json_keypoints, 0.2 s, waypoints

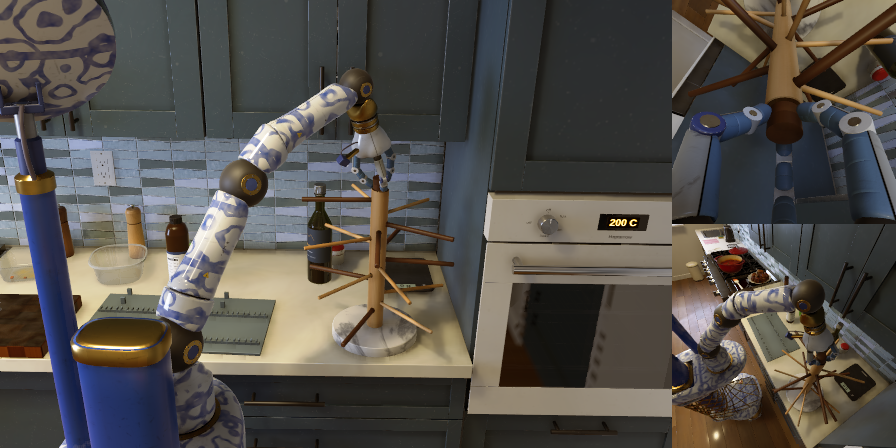R 468 -390 421, 26 -24 -93, 93 30 18, 27, tips 0 -22 145, 20 10 146, -18 11 146. Base. Camera -969 -372 906, 92 5 -38, 6 -100 1
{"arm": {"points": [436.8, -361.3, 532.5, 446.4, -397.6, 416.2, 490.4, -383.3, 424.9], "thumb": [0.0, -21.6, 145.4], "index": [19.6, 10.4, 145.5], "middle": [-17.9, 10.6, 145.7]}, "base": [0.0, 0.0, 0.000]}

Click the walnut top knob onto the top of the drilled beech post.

{"arm": {"points": [436.7, -361.2, 534.6, 453.4, -395.3, 419.6, 483.4, -385.5, 425.5], "thumb": [1.0, -8.2, 139.6], "index": [3.5, -1.3, 136.6], "middle": [-3.0, 3.4, 138.7]}, "base": [0.0, -0.1, 0.000]}
